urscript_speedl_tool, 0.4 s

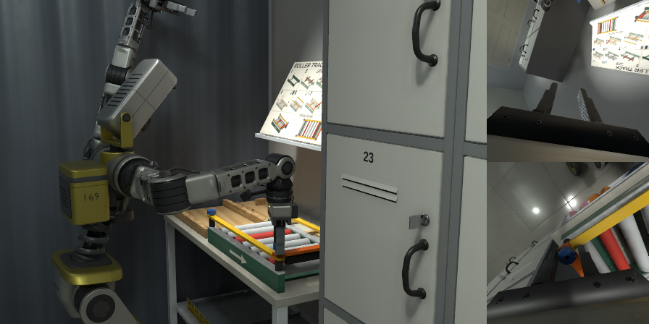R 87 433 1307, 0 100 0, -6 0 100, 38. L -179 -207 1808, 79 28 -54, 52 13 84, 41. Camera 551, 0 16 99, 100 1 0

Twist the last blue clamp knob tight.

speedl(in_tool([0.000, 0.000, 0.000, 0.00, 0.00, -0.01]), a=5) # right
rq_move(199) # right
speedl(in_tool([0.000, 0.000, 0.000, 0.00, 0.00, 0.00]), a=5) # left
rq_move(161) # left
